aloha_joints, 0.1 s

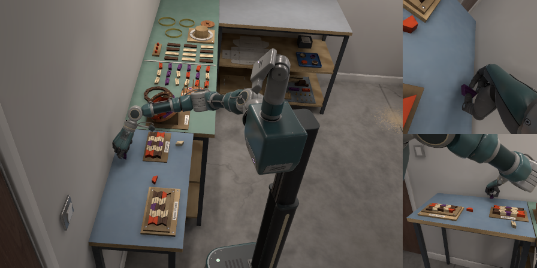R joints 36 52 -38 62 95 -55 -76, 593 -378 39, 16 -9 -98, 54 84 2, 6, tips 18 31 107, 18 61 108, 6 43 70, -10 40 63, -21 39 57. Torso joints 826. Base. Camera 570 1023 1433, -18 -72 -67, -98 20 5
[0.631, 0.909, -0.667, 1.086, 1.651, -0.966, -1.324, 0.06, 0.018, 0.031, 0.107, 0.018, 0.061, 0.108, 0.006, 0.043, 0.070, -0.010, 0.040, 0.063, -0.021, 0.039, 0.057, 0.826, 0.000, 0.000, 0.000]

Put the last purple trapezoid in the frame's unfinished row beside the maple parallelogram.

[0.565, 0.998, -0.697, 1.345, 1.518, -0.848, -0.956, 0.00, 0.018, 0.037, 0.104, 0.019, 0.053, 0.105, 0.006, 0.043, 0.068, -0.010, 0.040, 0.061, -0.021, 0.039, 0.055, 0.826, 0.000, 0.000, 0.000]
